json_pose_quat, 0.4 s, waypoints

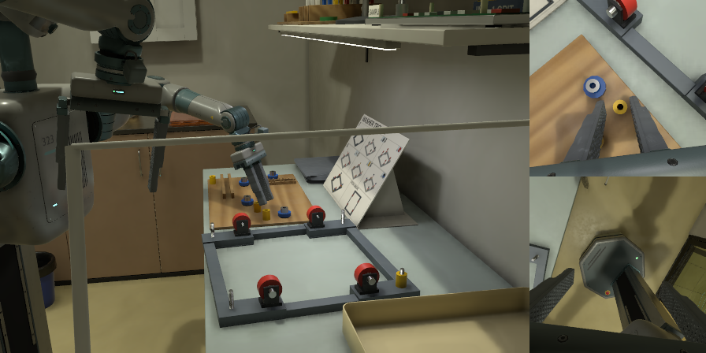R 334 -224 356, -21 0 -98, -85 -50 18, 128. L 466 500 76, 36 -11 -93, -29 -96 0, 36. Base. Camera 710 -953 594, -16 94 -29, 99 16 -3
{"right": {"position": [0.334, -0.224, 0.356], "rotation": [0.052, 0.862, -0.496, -0.089], "gripper": 0.128}, "left": {"position": [0.466, 0.500, 0.076], "rotation": [0.029, 0.971, -0.142, 0.188], "gripper": 0.036}, "base": [0.000, 0.000, 0.000]}

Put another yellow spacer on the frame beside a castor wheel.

{"right": {"rotation": [0.051, 0.862, -0.496, -0.089]}, "left": {"position": [0.467, 0.498, 0.076], "rotation": [-0.015, 0.978, 0.090, 0.188]}}
